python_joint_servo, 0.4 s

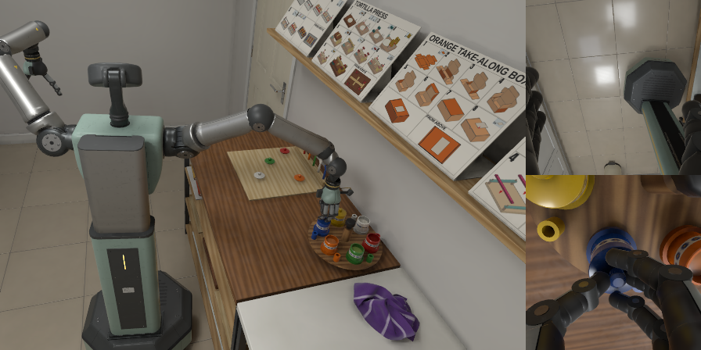R joints 32 136 -109 71 -38 51 -142, -153 -801 118, -8 0 -100, -99 -10 8, 12, tips 0 -12 144, 23 3 145, 0 18 147, -23 1 145. L joints -18 147 21 87 -83 53 -159, 490 413 319, 0 0 -100, 0 -100 0, 126, tips 0 76 145, 23 -74 147, 0 -74 147, -23 -74 147. Torso joints 685. Base. Camera -1219 -259 1104, 79 -19 -58, -15 -98 12
right.servo_j([0.566, 2.373, -1.898, 1.236, -0.668, 0.888, -2.475])
right.gripper.move(0.012)
right.move_thumb(0.000, -0.012, 0.144)
right.move_index(0.023, 0.003, 0.145)
right.move_middle(0.000, 0.018, 0.147)
right.move_ring(-0.023, 0.001, 0.145)
left.servo_j([-0.317, 2.564, 0.368, 1.526, -1.457, 0.928, -2.770])
left.gripper.move(0.126)
left.move_thumb(0.000, 0.076, 0.145)
left.move_index(0.023, -0.074, 0.147)
left.move_middle(0.000, -0.074, 0.147)
left.move_ring(-0.023, -0.074, 0.147)
torso.move(0.685)
base.move(0.000, 0.000, 0.000)

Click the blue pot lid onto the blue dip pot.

right.servo_j([0.569, 2.371, -1.900, 1.238, -0.667, 0.883, -2.473])
right.gripper.move(0.000)
right.move_thumb(0.000, -0.006, 0.141)
right.move_index(0.023, 0.004, 0.145)
right.move_middle(0.000, 0.012, 0.145)
left.servo_j([-0.317, 2.563, 0.368, 1.527, -1.457, 0.928, -2.769])
